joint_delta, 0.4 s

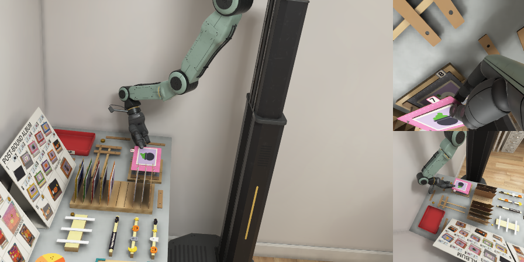R joints 39 19 49 10 -108 41, 364 -127 77, -33 91 -26, -21 -34 -92, 0, tips 19 48 148, 23 64 150, 8 54 76, -13 52 67. Torso joints 823. Base. Camera 326 1595 1071, -10 -88 -46, -99 5 12

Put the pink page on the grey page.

R501506480498513497500t509528487i505471486m500499500r500500500 B500500500
